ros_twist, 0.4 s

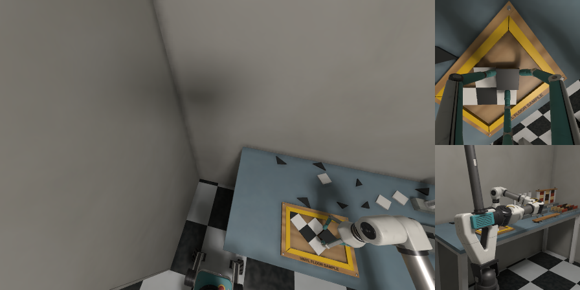R 437 -465 37, 0 -5 -100, -96 -27 1, 58, tips 0 -37 199, 32 19 200, -28 16 199. Base. Camera 277 5 861, 54 13 -83, 23 -97 -1

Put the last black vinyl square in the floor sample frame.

twist: {linear: {x: -0.002, y: 0.001, z: -0.005}, angular: {x: 0.00, y: 0.00, z: -0.02}}
gripper: {position: 0.043}
thumb: {thumb_x: 0.000, thumb_y: 0.000, thumb_z: 0.000}
index: {index_x: 0.000, index_y: 0.000, index_z: 0.000}
middle: {middle_x: -0.001, middle_y: 0.004, middle_z: 0.001}
cmd_vel: {linear: {x: 0.000, y: 0.000}, angular: {z: 0.000}}
